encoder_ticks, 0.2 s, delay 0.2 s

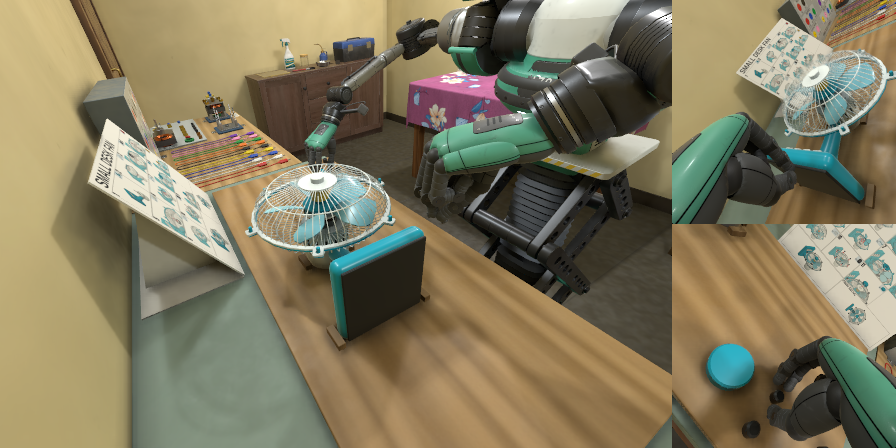R joints 111 103 -125 113 86 -34 -13, 411 -420 849, 3 1 -100, 94 35 3, 22, tips 15 28 124, 24 65 125, 6 65 125, -10 40 66, -21 39 59. L joints 90 66 -79 110 96 -45 -8, 527 148 1036, 15 -19 -97, -63 74 -24, 0, tips 15 -40 124, 17 -52 125, 6 -44 68, -10 -41 60, -21 -40 55. Torso joints 257. Base. Camera 773 372 1246, -36 -74 -57, -87 48 -9
3308,3223,624,3335,3030,1662,1903,22,15,28,124,24,65,125,6,65,125,-10,40,66,-21,39,59,3077,2801,1146,3303,3145,1535,1958,0,15,-40,124,17,-52,125,6,-44,68,-10,-41,60,-21,-40,55,257,0,0,2048

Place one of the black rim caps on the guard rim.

3286,3217,633,3332,3032,1676,1904,21,15,29,124,24,64,125,6,64,125,-10,40,67,-21,39,59,3078,2799,1146,3301,3145,1535,1958,0,15,-43,123,18,-48,124,6,-44,68,-10,-41,60,-20,-39,55,257,0,0,2048
